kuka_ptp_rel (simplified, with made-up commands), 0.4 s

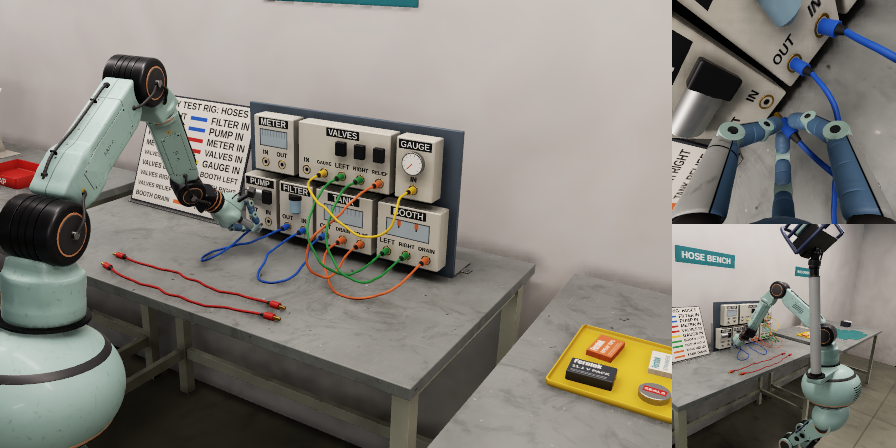R joints -13 40 104 45 -31 139, 654 73 63, 79 -17 -59, -62 -13 -78, 11, tips 0 -11 145, 14 6 146, -13 6 146. Torso joints 256. Base. Camera -787 -1092 748, 79 50 -35, 53 -85 1

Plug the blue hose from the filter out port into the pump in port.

PTP_REL {A1 0.67, A2 1.21, A3 -4.78, A4 4.64, A5 3.00, A6 -5.34}
GRIP(0.0)
